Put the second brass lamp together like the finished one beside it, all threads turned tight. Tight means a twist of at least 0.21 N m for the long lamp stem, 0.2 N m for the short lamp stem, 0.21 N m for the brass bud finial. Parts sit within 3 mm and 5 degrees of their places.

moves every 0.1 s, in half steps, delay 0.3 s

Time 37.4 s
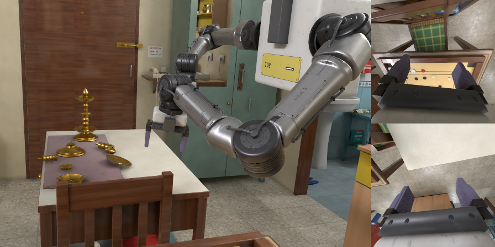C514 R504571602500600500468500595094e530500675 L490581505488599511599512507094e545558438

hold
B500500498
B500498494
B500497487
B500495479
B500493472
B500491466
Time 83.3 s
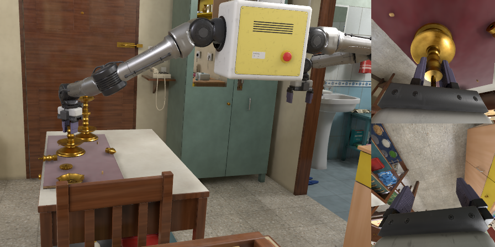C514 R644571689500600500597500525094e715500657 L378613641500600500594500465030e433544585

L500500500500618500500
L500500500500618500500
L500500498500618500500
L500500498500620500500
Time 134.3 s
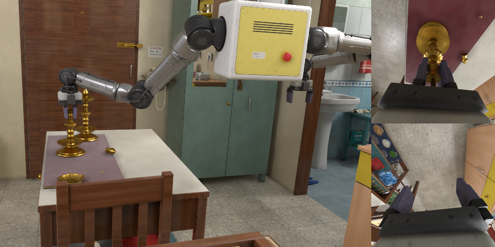C514 R644571689500600500597500525094e715500657 L378596642500600500594500533025e458564632

L496500496500620502500
L496500496500620502500
L496500496500618502500
L496500496500618500500
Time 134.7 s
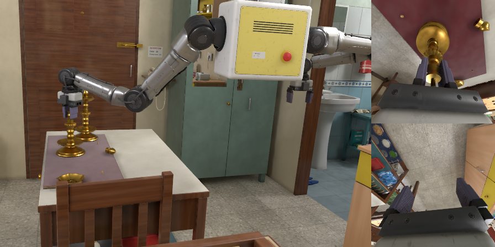C514 R644571689500600500597500525094e715500657 L378596642500600500588500453025e455567622

L496500496500620502500
L496500496500620502500
L496500498500620502500
L498500498500618502500
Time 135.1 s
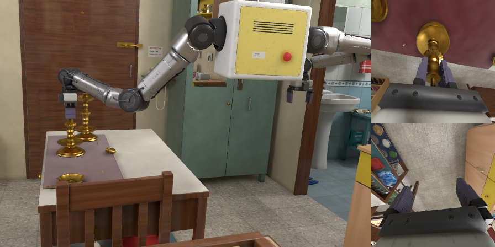C514 R644571689500600500597500525094e715500657 L378596642501600500525500403025e452566611

L498500498500620502500
L498500498500620500500
L498500496500620500500
L498500498500618500500
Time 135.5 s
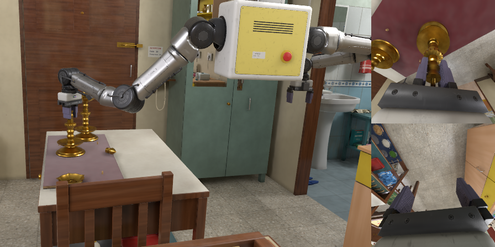C514 R644571689500600500597500525094e715500658 L378597642500600500446500416025e447564601

L498500498500618500500
L498500498500620500500
L498500498500620500500
L498500498500620502500
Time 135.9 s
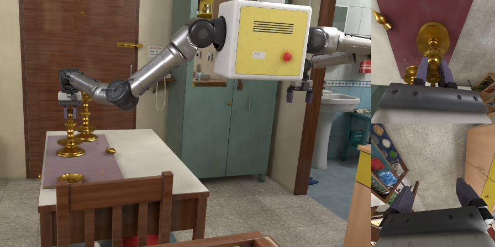C514 R644571689500600500597500525094e715500658 L378597642500600500402500483025e443559593

L498500498500620502500
L498500498500620502500
L498500498500618502500e482470482
L498500498500618502500
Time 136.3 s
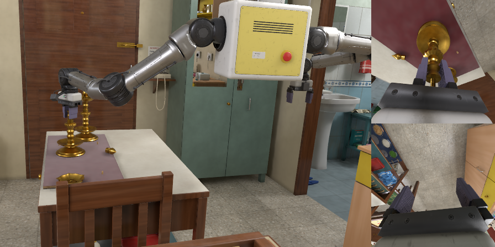C514 R644571689500600500597500525094e715500657 L378597642500600500421500561025e438552586

L498500498500620502500
L498500498500616502500
L498500498500594502500
L498500498500566502500
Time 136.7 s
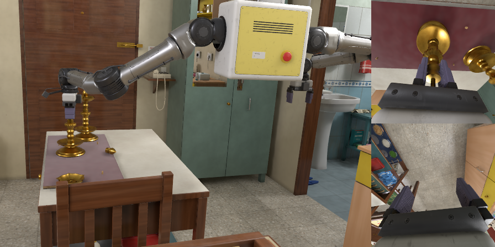C514 R644571689500600500597500525094e715500657 L378597642501600500491500600025e434546583

L498500498500546500500e498494498
L498500498500534500500
L500500496500522500500
L500500496
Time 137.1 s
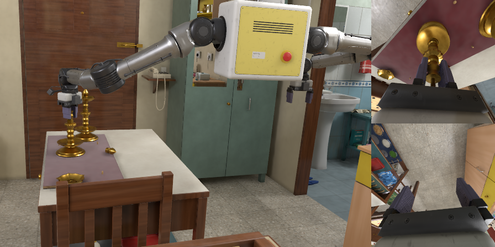C514 R644571689500600500597500525094e715500657 L378597642500600500552500585025e432541581

hold
hold
L500500496500504500514
hold
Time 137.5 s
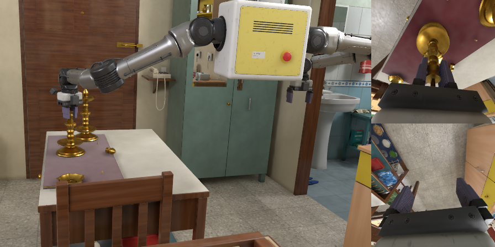C514 R644571689500600500597500525094e715500657 L378597642500600500564500577025e432540581

hold
hold
hold
hold
L500494500
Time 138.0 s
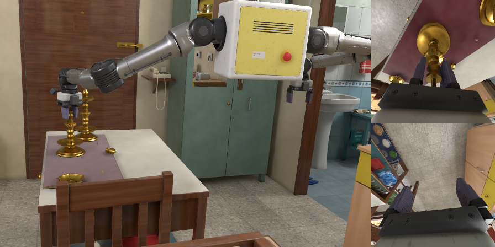C514 R644571689500600500597500525094e715500658 L378597641500600500564500576037e432540581

L500486500
L500472500
L500458500
L502444492496498500479
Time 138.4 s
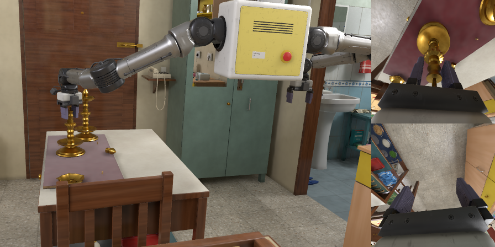C514 R644571689500600500597500525094e715500658 L378596641500600500565500576039e432540580

L508436480490494500500
L517444460482488502500
L524462433474482507500
L534488413470478509500e507474440
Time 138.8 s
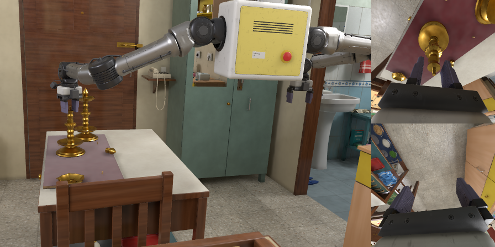C514 R644571689500600500597500525094e715500657 L378588641500600500565501576039e430536578

L540512403468478509500e517486438
L542530399468480509500e521492439
L544548397470480509500e525492439
L544560395472482511500e527500443
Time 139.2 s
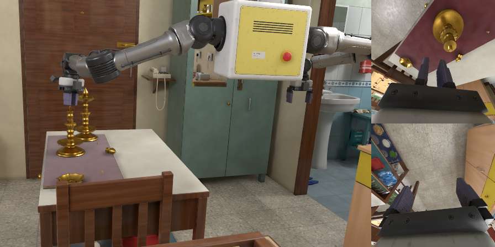C514 R644571689500600500597500525094e715500658 L383580629496599484555515582018e430530569

L542568397474482511500
L540574401474484513500
L540580405474484513500
L538586411474484513500
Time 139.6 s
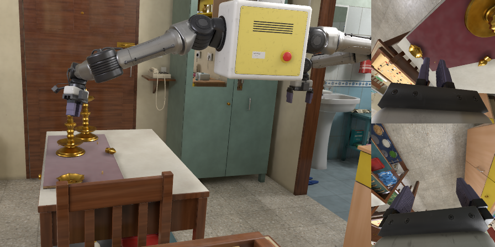C514 R644571689500600500597500525094e715500657 L391589608493593463542536583018e435529557

L534590415474484515500
L530590425476486515500
L527584437478488515500e524546505
L521572451480490512500
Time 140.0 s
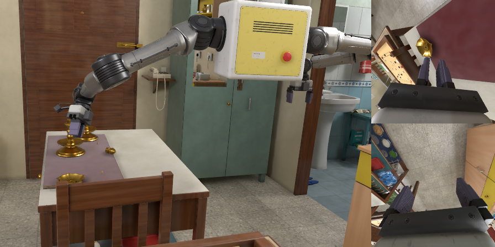C514 R644571689500600500597500525094e715500658 L399605588491584446528554579018e441533549

L515552468486492510500
L508532482492496506500
L502514492
L500506498498500500500
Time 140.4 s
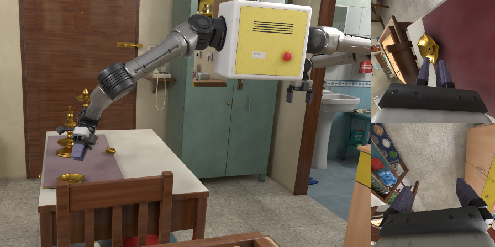C514 R644571689500600500597500525094e715500658 L405622575489573432515569571018e446542550

hold
L500500500
hold
hold
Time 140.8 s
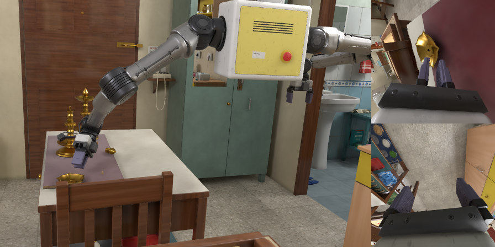C514 R644571689500600500597500525094e715500658 L406626572488570429512572569018e447545551

hold
L500506496
L500512490
L498520480
L497524476
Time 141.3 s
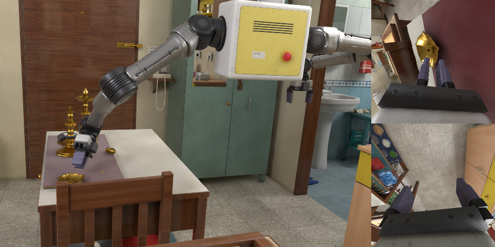C514 R644571689500600500597500525094e715500657 L406627572488569429512572568018e447545551

L495524474
L496522480
L498514486
L500510490
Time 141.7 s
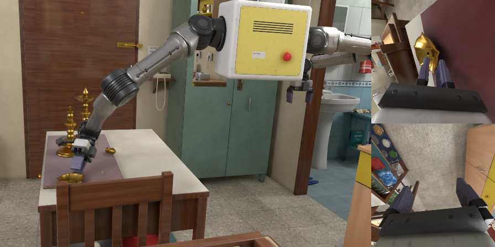C514 R644571689500600500597500525094e715500658 L406631568488569429512572568018e448546551

L500504494
hold
hold
L498500500500500500481
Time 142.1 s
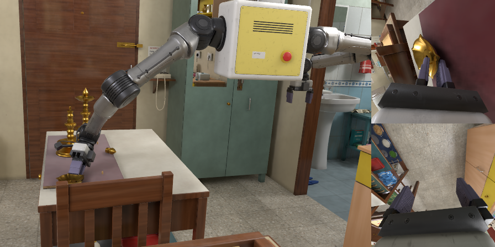C514 R644571689500600500597500525094e715500657 L405634566488569429512572568018e449547551

hold
hold
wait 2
L500498500
L500496500
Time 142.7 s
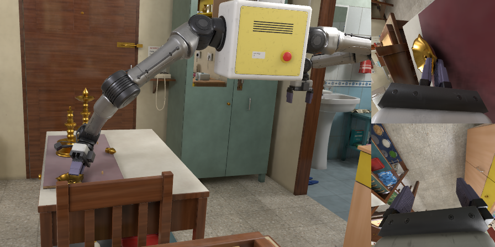C514 R644571689500600500597500525094e715500658 L405634566488570429512572569009e449547551

L500488500
L500476500
L498458502
L498448500
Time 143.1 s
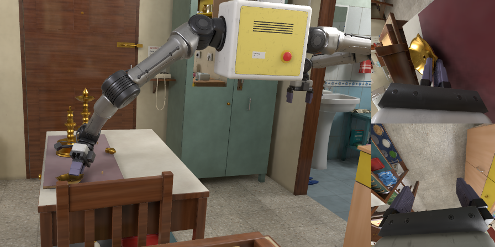C514 R644571689500600500597500525094e715500658 L405634566488570429512572569008e449547551

L498452500
L500466500e498484486
L500482500
hold
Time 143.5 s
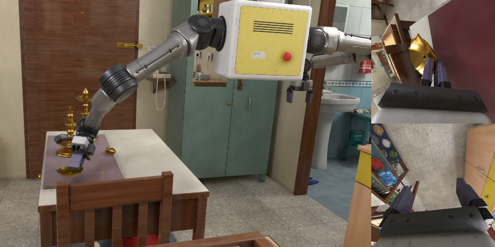C514 R644571689500600500597500525094e715500657 L405625566488570430512571569008e448542548

hold
hold
L504490510500504500500
L512480520500508500500
